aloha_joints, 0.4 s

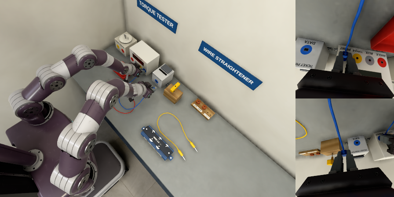R joints -22 41 23 86 52 -20 -35, 617 -32 127, 71 -1 -71, 1 100 0, 15. L joints -4 66 5 76 11 -11 -8, 695 158 55, 70 -1 -72, 0 100 -1, 15. Torso joints 767. Base. Camera 222 -389 996, 33 33 -88, 74 -67 3
[-0.062, 1.157, 0.081, 1.331, 0.185, -0.199, -0.133, 0.16, -0.375, 0.717, 0.395, 1.493, 0.914, -0.340, -0.604, 0.16, 0.767, 0.000, 0.000, 0.000]

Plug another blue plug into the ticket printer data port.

[-0.061, 1.158, 0.077, 1.322, 0.190, -0.196, -0.140, 0.00, -0.374, 0.718, 0.393, 1.492, 0.916, -0.339, -0.607, 0.00, 0.767, 0.001, 0.000, -0.001]
